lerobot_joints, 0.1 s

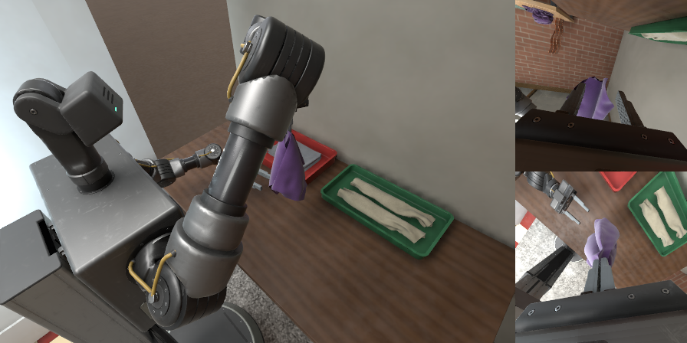R joints 138 -1 -124 82 -63 52 -70, 530 -52 1296, 0 0 -100, 87 -49 0, 2. L joints 27 23 -26 79 -60 30 19, 523 63 1000, 10 -99 8, 99 11 2, 56. Torso joints 836. Base. Camera 53 -508 1755, 45 58 -68, 73 -67 -9
{"right_j1.pos": 138.2, "right_j2.pos": -0.8, "right_j3.pos": -124.4, "right_j4.pos": 82.0, "right_j5.pos": -63.1, "right_j6.pos": 52.4, "right_j7.pos": -70.0, "right_grip.pos": 2, "left_j1.pos": 27.0, "left_j2.pos": 23.5, "left_j3.pos": -26.5, "left_j4.pos": 79.4, "left_j5.pos": -60.2, "left_j6.pos": 30.2, "left_j7.pos": 19.1, "left_grip.pos": 51, "t1.pos": 836.0, "forward.pos": 0.0, "left.pos": 0.0, "turn_left.pos": 0.0}

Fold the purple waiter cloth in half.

{"right_j1.pos": 138.3, "right_j2.pos": -0.7, "right_j3.pos": -124.3, "right_j4.pos": 82.1, "right_j5.pos": -63.0, "right_j6.pos": 52.4, "right_j7.pos": -70.0, "right_grip.pos": 0, "left_j1.pos": 15.7, "left_j2.pos": 20.4, "left_j3.pos": -20.0, "left_j4.pos": 89.4, "left_j5.pos": -51.4, "left_j6.pos": 24.3, "left_j7.pos": 19.8, "left_grip.pos": 48, "t1.pos": 835.9, "forward.pos": 0.1, "left.pos": 0.0, "turn_left.pos": 0.0}
